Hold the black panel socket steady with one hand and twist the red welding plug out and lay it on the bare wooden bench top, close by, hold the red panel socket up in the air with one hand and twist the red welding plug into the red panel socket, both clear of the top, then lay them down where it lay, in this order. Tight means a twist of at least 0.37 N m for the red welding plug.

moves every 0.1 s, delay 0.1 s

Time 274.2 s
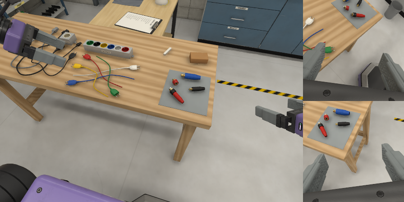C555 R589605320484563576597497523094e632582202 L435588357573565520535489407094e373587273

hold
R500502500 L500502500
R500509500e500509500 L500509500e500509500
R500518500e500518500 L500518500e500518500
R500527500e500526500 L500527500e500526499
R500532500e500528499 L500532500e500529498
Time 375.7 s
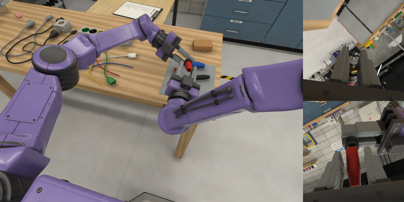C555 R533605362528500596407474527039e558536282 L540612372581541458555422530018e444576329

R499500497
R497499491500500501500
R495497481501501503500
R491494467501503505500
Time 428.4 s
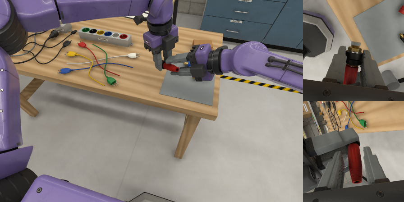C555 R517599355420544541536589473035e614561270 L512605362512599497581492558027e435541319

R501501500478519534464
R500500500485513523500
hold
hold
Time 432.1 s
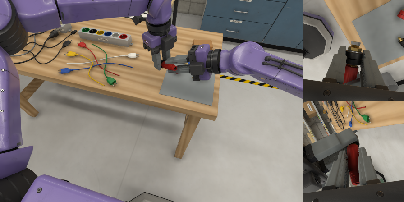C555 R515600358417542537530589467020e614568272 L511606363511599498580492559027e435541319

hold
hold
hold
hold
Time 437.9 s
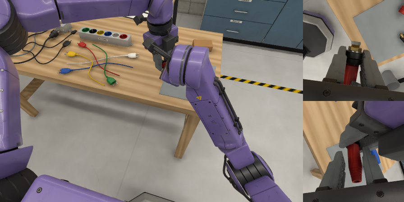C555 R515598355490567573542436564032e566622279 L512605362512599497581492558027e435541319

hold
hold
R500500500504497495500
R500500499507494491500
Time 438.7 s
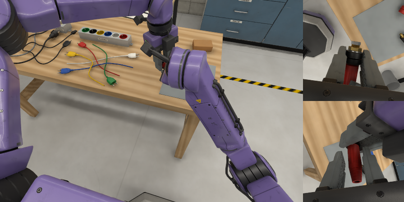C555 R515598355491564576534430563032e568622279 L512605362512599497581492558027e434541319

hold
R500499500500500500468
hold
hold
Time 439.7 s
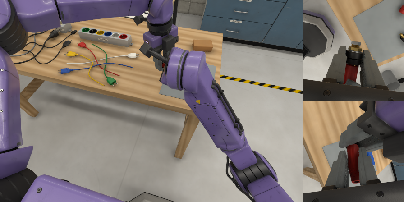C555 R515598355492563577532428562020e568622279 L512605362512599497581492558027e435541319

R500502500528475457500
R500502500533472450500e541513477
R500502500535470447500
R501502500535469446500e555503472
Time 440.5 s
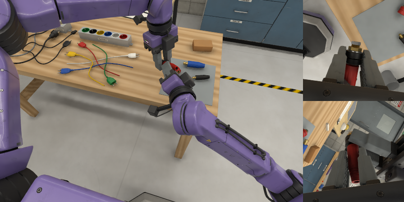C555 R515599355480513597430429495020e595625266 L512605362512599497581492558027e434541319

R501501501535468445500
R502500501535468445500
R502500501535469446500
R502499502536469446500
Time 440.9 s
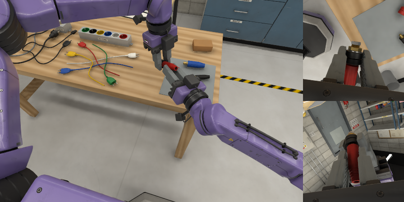C555 R515600355450497586414490450020e612612262 L511605362512599497581492558027e434541319

R501498502536469446500
R501498502536469445500
R501497502536469445500
R500497502536469445500
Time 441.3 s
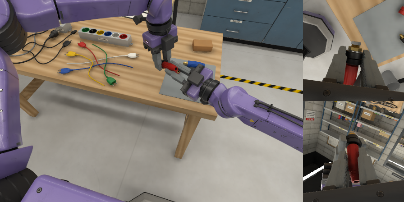C555 R516600356424505565448556435020e620590264 L511605362512599497581492558027e434541319

R500497502535470446500
R500497502529475455500
R499498501522481466500e485458510
R499498501516486475500
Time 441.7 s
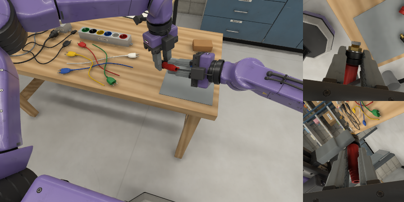C555 R516599356416532545510589457020e617570269 L512605362512599497581492558027e434541319

R499498501513489480500
R499498501512490481500
R499498501513489480500
R498498501520483471500
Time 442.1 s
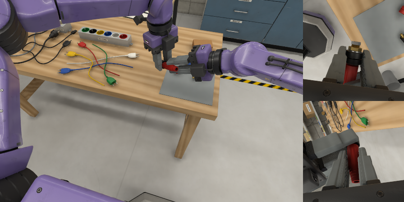C555 R516599356420546539538589475020e614561271 L512605362512599497581492558027e434541319

R497498501526478462500
R497498501527477460500
R497498501524480464500
R498498500516486476500
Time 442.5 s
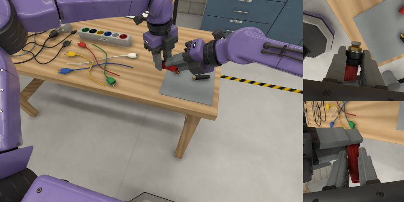C555 R516599356432563537569572505020e608552273 L512605362512599497581492558027e434541319

hold
R500499501504497495500
hold
hold
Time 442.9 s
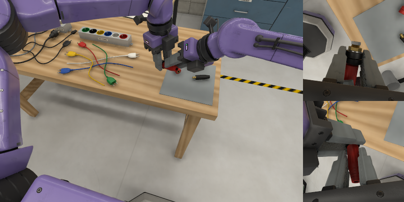C555 R516598356441571539581554523020e604546273 L512605362512599497581492558027e435541319

hold
R499499499
R500498498
R501498497
R501497497
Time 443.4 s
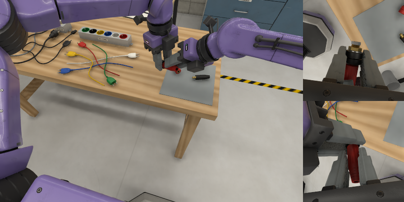C555 R516598356442571539581554523020e604546273 L512605362512599497581492558027e435541319

R501498497
hold
hold
hold
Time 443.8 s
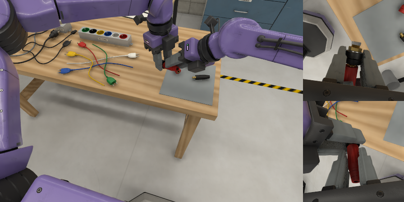C555 R516598355441571539581554523020e604546272 L512604361512599497581492558027e434541319

R500499498499500501500
R501499498498501503500
R501498497497502505500
R502498496496503505500
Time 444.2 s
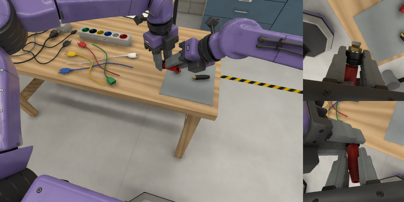C555 R516598355441570539580555522020e605546272 L512604361512599496581492558027e435541319

R503497495496503505500
R504496494
R499500500501499499500 L499500500500500500500
R499500501501499498500
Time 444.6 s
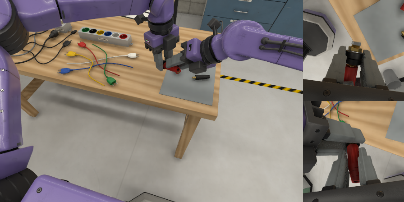C555 R517597355439569539579559519020e606547271 L512604361512599495582493557027e435541319

hold
hold
hold
hold
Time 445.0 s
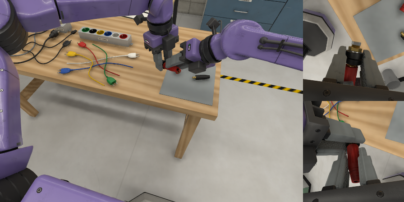C555 R517598355440570539579558520020e606546272 L512604361513599496581492558027e435541319

R500500500501500499511
R500500500
hold
R500500500500500500500
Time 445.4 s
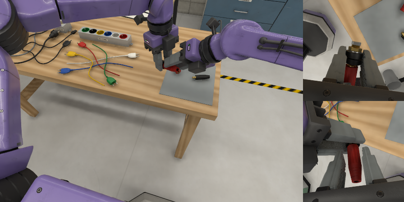C555 R517598355440570539580557520031e605546272 L512604361512599495581493558027e435541319

R500500500497501503500
R501500500492506511500
R501500500484512523500
R501501500476520536500
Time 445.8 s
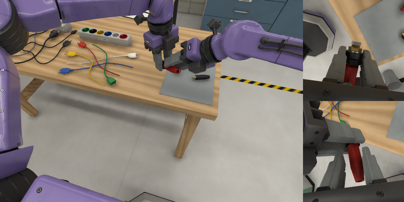C555 R517598355437568538577562515031e606547272 L512604361512599495582493558027e435541319

R501502500469526546500
R502502500466530552500
R502502500464531554500
R501501499464532555500
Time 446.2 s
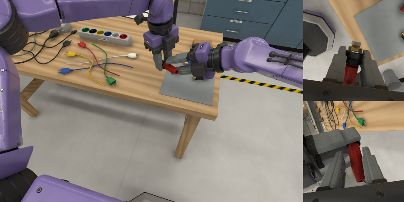C555 R516598355420545540537589474031e613558270 L512604361512599495582493558027e435541319

R501502499463532556500
R501502499463532556500
R501503499465530553500
R502502499470526545500
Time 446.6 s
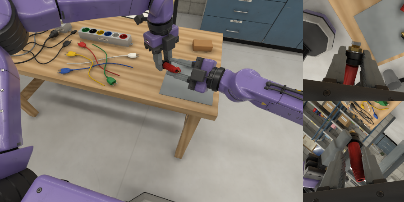C555 R516598355420511559462567436031e621583265 L512604361512599495582493558027e435541319

R501502498477520535500
hold
R500500499494506511469
hold
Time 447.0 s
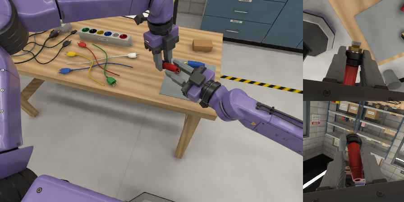C555 R517599354429502571436539434031e620595262 L512604361512599495582493558027e435541319

R500500500
hold
hold
hold
R501499501506496492500
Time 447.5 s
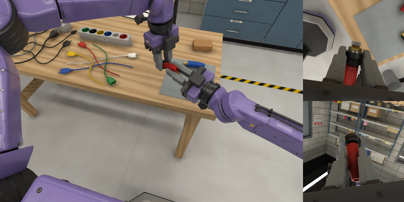C555 R517599354430501571434537435020e620597261 L512604361512599496581493558027e435541319

R500499502512491482500
R500498502522482468500
R500498502530475455500
R500498502536470447500
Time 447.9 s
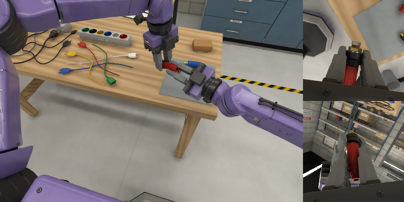C555 R517599355423507563451557434021e621591263 L512604361513599496581492558027e434541319

R501498502538468443500
R501499502538468442500
R502498502537470444500
R502498502532474452500
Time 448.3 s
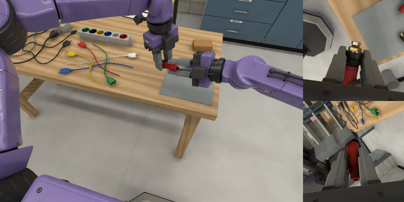C555 R516598355416534543515590459022e618569268 L512604361513599496581492558027e434541319

R503498502526480462500
R503499501517487475500
hold
R503499500
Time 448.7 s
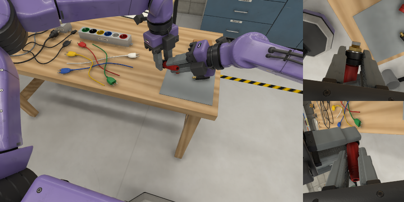C555 R516598355425555537555583489020e612556271 L512604361512599496581492558028e435541319

R503498499
R504497498
R504497497
R504497497
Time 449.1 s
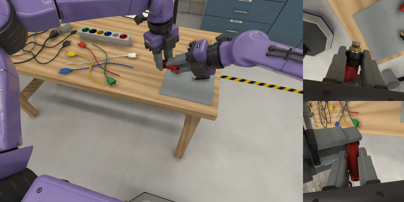C555 R517598355426556537558581491020e611555271 L513604361513599496581492558027e434541319

hold
hold
hold
hold
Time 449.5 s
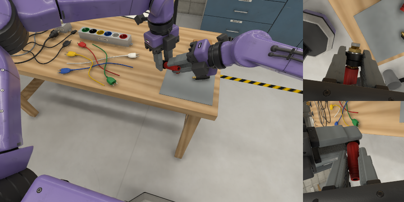C555 R517597354426556537558581493020e612554270 L512604361512599496581493558028e435541319

hold
hold
R502499499499501501500
R503499498498502503500
R503498496498503504500
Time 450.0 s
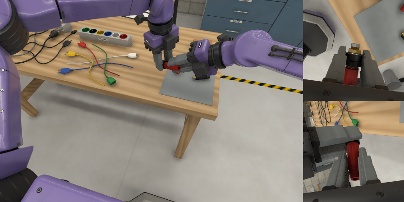C555 R517597354426556537558581492020e612554270 L512604361512599495581493558027e435541319

R504497495498503504500
R505497494498502503500
R505496494
R500500500500500500500 L500500500500500500500
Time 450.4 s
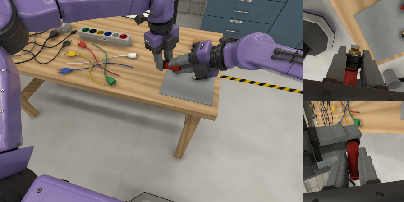C555 R518597353425554538555583489020e613555269 L512604360512599495581493558027e435541319

hold
hold
hold
R500499500500499500500
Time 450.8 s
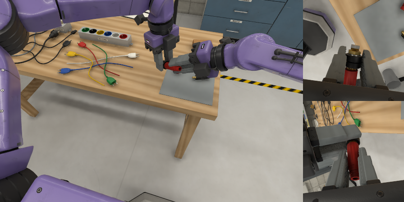C555 R518597353425554538554583488020e613555268 L513604360512599495581493558027e435541319

hold
hold
R500500501499500501500
R500500501
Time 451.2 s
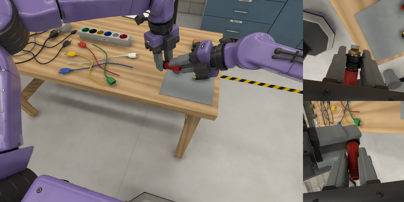C555 R518597353425554538554583489020e613555269 L512604361512599495581494558027e435541319

R500500501
R500501501501500499500
R500500501503499496500
R500500501505496492500
